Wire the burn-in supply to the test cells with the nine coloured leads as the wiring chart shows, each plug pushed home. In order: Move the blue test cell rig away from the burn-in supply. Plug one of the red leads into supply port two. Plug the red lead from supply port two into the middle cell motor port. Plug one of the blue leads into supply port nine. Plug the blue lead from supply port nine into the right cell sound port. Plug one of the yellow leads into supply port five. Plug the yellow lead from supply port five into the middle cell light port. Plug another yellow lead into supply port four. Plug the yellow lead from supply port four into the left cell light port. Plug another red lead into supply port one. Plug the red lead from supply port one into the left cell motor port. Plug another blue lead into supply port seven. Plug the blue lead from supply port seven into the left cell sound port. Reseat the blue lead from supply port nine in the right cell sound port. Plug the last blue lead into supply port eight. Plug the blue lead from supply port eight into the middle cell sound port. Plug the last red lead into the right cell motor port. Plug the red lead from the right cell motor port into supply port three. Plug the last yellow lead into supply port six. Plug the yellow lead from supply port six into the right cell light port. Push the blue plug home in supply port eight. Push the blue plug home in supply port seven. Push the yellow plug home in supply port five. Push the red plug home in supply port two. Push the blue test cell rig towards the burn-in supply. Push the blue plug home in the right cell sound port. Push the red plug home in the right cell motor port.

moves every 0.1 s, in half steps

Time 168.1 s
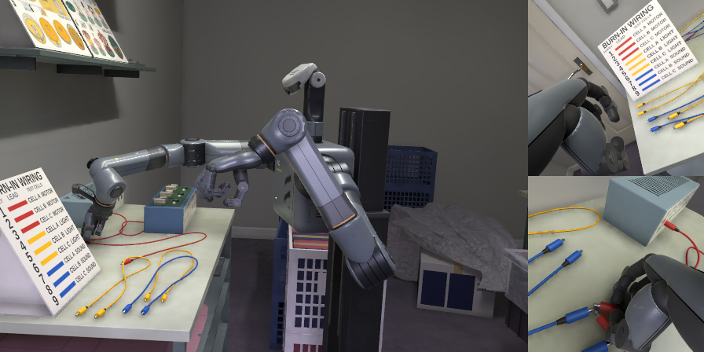C509 R368618662473594480473512595000t517533607i525555609m506544567r487540560e442553713 L479559534481598498597520512010t518472607i526435609m506456575r487460567e563589544

R490504518m500500497r500501498
R491500516i500497499m500500499
R495498511t500501500i500499500r500500501
Rt500500499i500501500m500500502
Rt500499500i500502500
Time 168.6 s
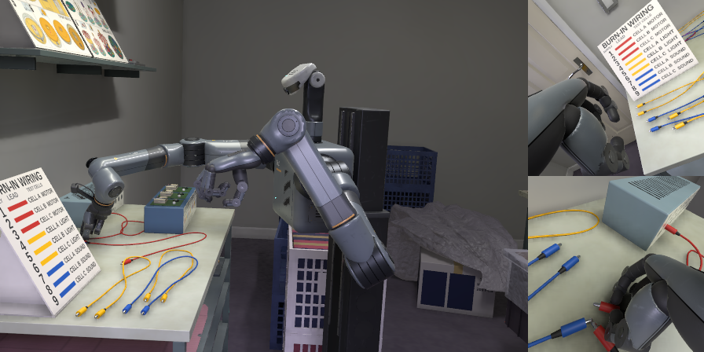C509 R367618664473594481473512596001t518532607i525555609m506544567r487540560e442553715 L479559534481598498597519512010t518472607i526435609m506456575r487460567e563589544

R500500500t500498500i500503500m500500501
Rt500497500i501504500m500500501
Rt500496500i501507500m500500503r500500503
Rt500499500m500500505r500500505
Rm500500505r500500505
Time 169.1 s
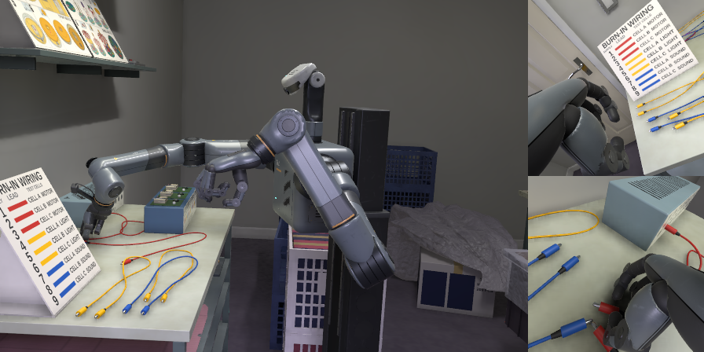C509 R367618664473594481473512596008t517529607i525562609m506544571r487540563e442553715 L479559534481598498597519512010t518472607i526435609m506456575r487460567e563589544

Rm500500504r500500504
Rm500500503
R500504500
R500510500t500503501i500497500r500500501
Rt500504501i500495500
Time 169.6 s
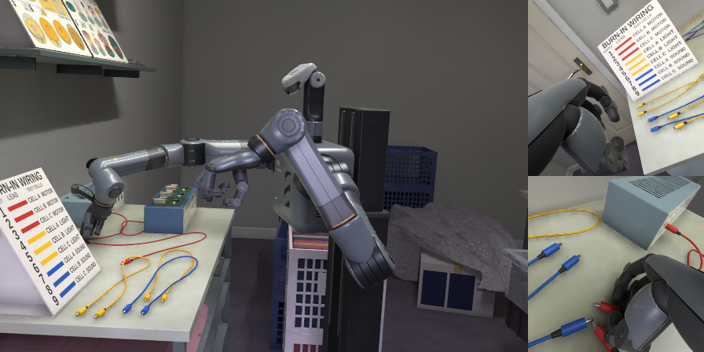C509 R367618664473594480473512596006t518530607i525562609m506544575r487540566e442553715 L479559534481598498597520512010t518472607i526435609m506456575r487460567e563589544

Rt500499500
Ri500495500
Ri500495500
Ri500495500
Ri499495500
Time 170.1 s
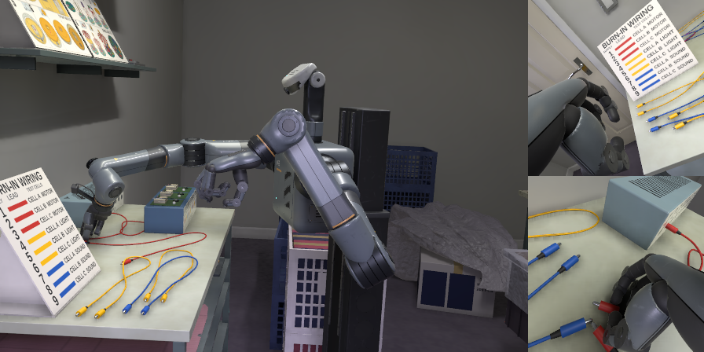C509 R367619664473594480473512595004t518529607i525554609m506544575r487540567e442553715 L479559534481598498597520512010t518472607i526435609m506456575r487460567e563589544

Ri500499500
Rt500503500i500498499m500500499r500500499
Rt500505499i500498498m500500497r500500497
Ri500497498
Rt500505499i500496498m500500497r500500497
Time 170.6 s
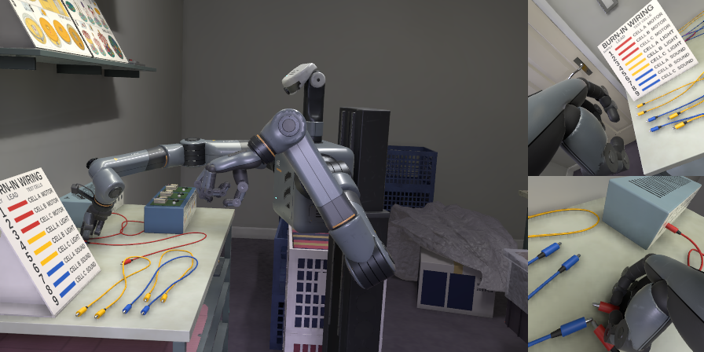C509 R367619664473594480473512595001t518531607i524553609m506544572r487540564e442553715 L479559534481598498597520512010t518472607i526435609m506456575r487460567e563589544

Rm500500497r500500497
Rm500500497r500500497
Rm500500497r500500497
Rt501506498i500495497m500500497
Rt501508497i500493496m500500497r500501498
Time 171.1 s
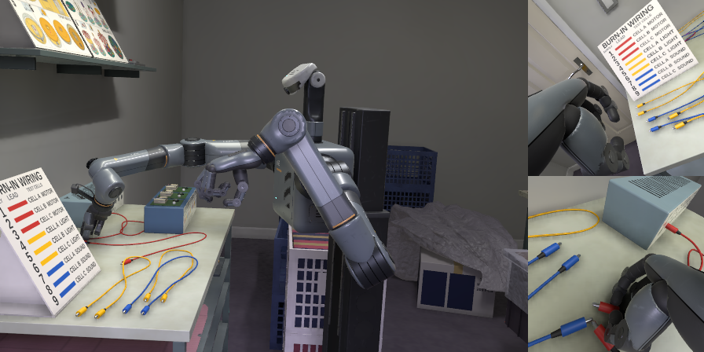C509 R367619664473594480473512595001t517531607i524553609m506544567r487540560e442553715 L479559534481598498597520512010t518472607i526435609m506456575r487460567e563589544

Rt501509497i499492496
Ri499491495
Rt501510497r500501500
R500498500
R500486500t501511496i499490494r500501500
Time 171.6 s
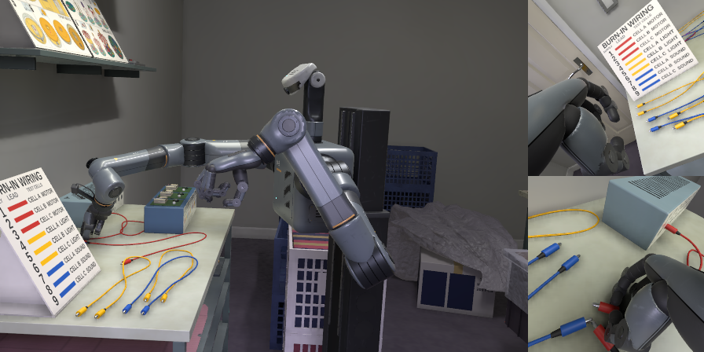C509 R367618664473594481473512596001t517531608i524553610m506544566r487542559e442553715 L479559534481598498597519512010t518472607i526435609m506456575r487460567e563589544

R502468501t501512495i499489493r500500499
R505450503t501508497i499492495m500501498r500501498
R515428510500502500500t501506497i499493495
R526410518500504500500
R543408532502506501500t501507497m500500499r500500499
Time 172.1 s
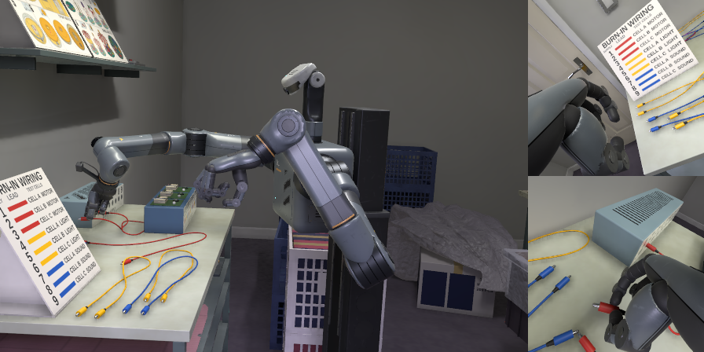C509 R371600667472594481475511596001t517531608i524553609m506545564r486543557e443545720 L479559534481598498597519512010t518472607i526435609m506456575r487460567e563589544

R560416543502508501500t502509496i500491494
R573428552502510501500t502510496i499490494
R583442559502512501500t502511495i499489493
R588456563503512502500t502513494i499488492e538454572
R591466565504514501500t502514494i499487491e545442565
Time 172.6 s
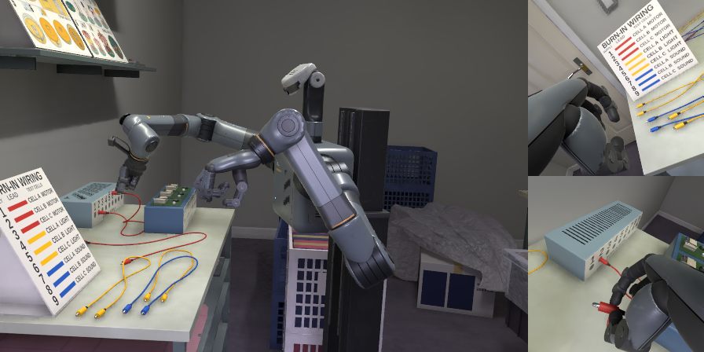C509 R392584683467593486484509598001t517531608i524553610m506545564r486543557e450533740 L479559534481598498597519512010t518472607i526435609m506456575r487460567e563589544

R593476566503514499500e550446561
R590484564503514499500t502514493e550464561
R575492554503512499500
R556500538501508498500
R530502520
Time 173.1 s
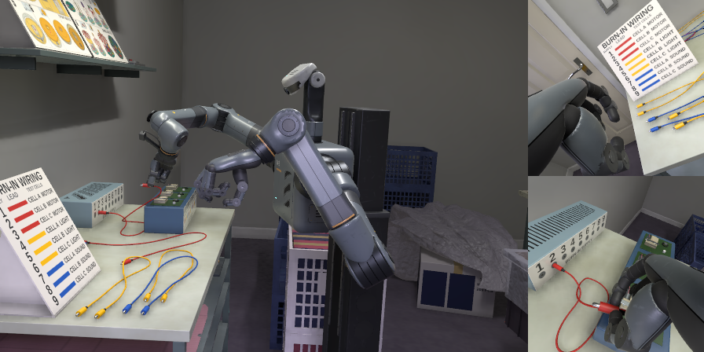C509 R412581697465593490493508599001t517531608i524553610m506545564r486543557e462525754 L479559534481598498597519512010t518472607i526435609m506456575r487460567e563589544

hold
Rt502512494i499488492
Rt502508496i500492494m500500499
Rt502507497i500493496
R501500498 B500500499
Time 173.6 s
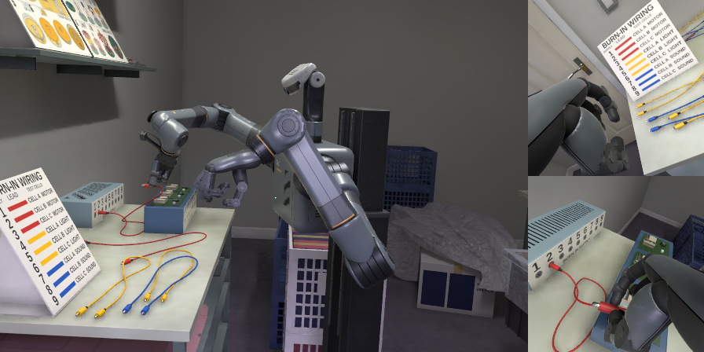C509 R412581697466594491493508599001t518531608i524553610m506545563r486543557e463525755 L479559534481598498597519512010t518472607i526435609m506456575r487460567e563589544

L497500501 B500500497
R499500497 L493500503 B500500495
R498500496 L492500504500502500500 B500500493
R497500493500498500500 L494500505 B500500491
R498500489 L494500505500502500500 B500500489
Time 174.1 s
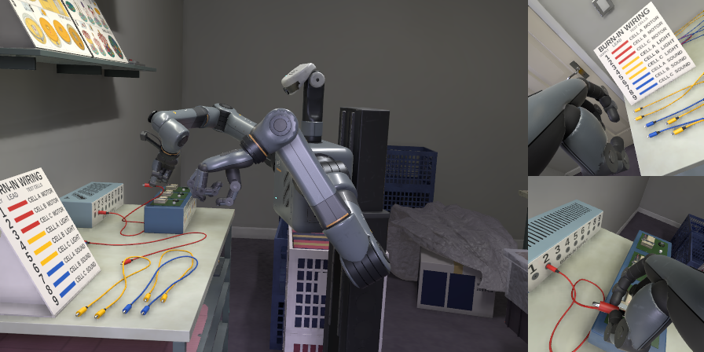C509 R413581698466594491495507600001t518531608i524553610m506545563r486543557e464525756 L474559536481598498598519509010t518472607i526435609m506456575r487460567e560589543

R497500486500496500500 L492498504 B500500488
R495500482500496500500 L493500503500502500500 B500500487
R493498478500496500500 L495500504 B500500486
R494500474500494500500 L495500504 B500500484
R495500472500494500500 L495500504 B500500483
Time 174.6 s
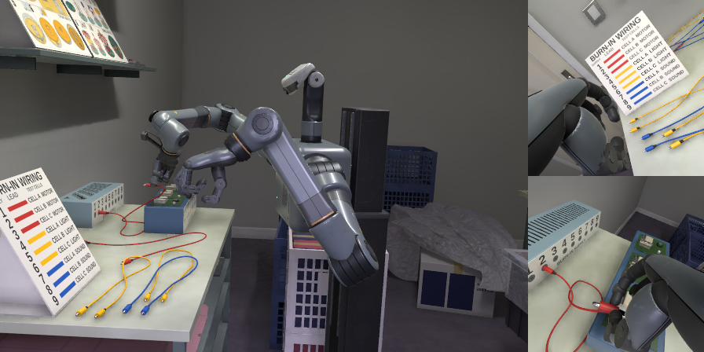C509 R413581700466594492496507600001t518531608i524553610m506545563r486543557e465525756 L466559542481598500598519503010t518472607i526435609m506456575r487460567e553588542

R493500471500494500500 L495500504500502500500 B500500482
R491500470500492500500 L495500504 B500500481
R491500467500492500500 L495500504 B500500479
R490500464499492502500 L497498505 B500500478
R490500462499492502500 L498498503500502500500 B500500478
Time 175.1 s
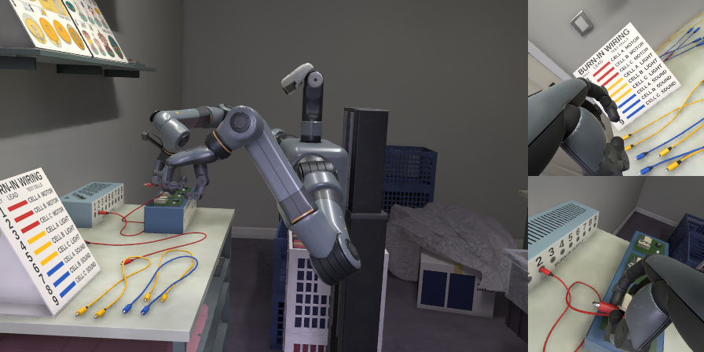C509 R414581701466594492497507600001t518531608i524553610m506545563r486543557e468525757 L455559550481598501598519494010t518472607i526435609m506456575r487460567e543587542

R491500460500492500500 L498500503 B500500477
R489498459500492500500 B500500476
R488500458500490500500 L497500501 B500500476
R488500458500490500500 B500500476
R490500454500490500500 L499500502 B500500476
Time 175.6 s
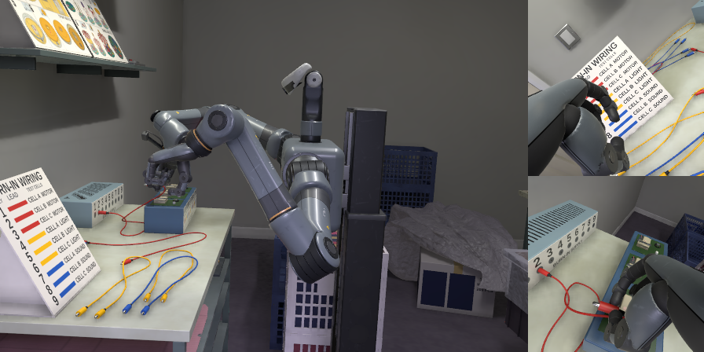C509 R414581702466594492497507600001t518531608i524553610m506545563r486543557e470526756 L445559559481598503597519484010t518472607i526435609m506456575r487460567e532587543

R490498454500490500500 B500500476
R487500455499490502500 B500500476
R487500455499490502500 B500500476
R489500456500490500500 B500500477
R489500456500490500500 L503500499 B500500478
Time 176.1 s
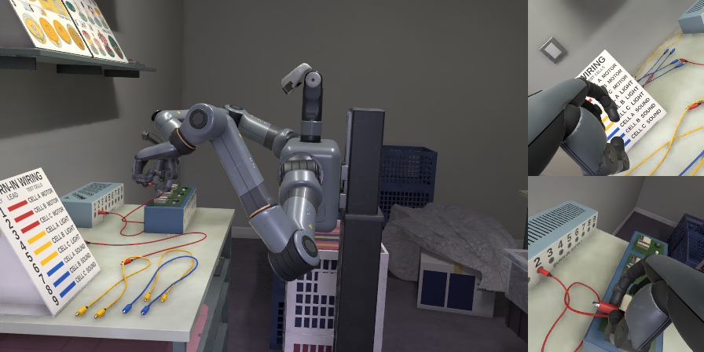C509 R414581702466594492497507600001t518531608i524553610m506545563r486543557e473526755 L436559569481598505595519476010t518472607i526435609m506456575r487460567e521587545

R489500456500490500500 B500500478
R491500457500492500500 L501500498 B500500479
R489500459499492502500 L501498498 B500500479
R490500462499492502500 L502498497 B500500481
R492498463500492500500 L503500495 B500500482
